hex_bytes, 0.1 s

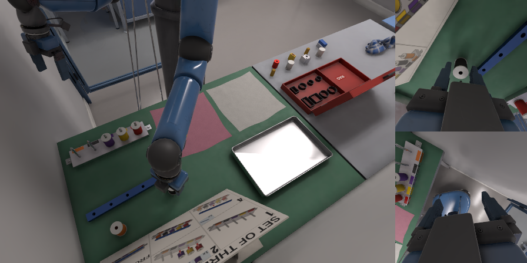R -487 508 557, -10 97 -22, -92 0 40, 94. L -67 649 203, 0 100 0, -86 0 52, 46. Base. Camera 1530, 2 85 53, 100 -2 0

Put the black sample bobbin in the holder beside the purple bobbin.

8008008008008008000007FE7FB818800800800B3F800800800
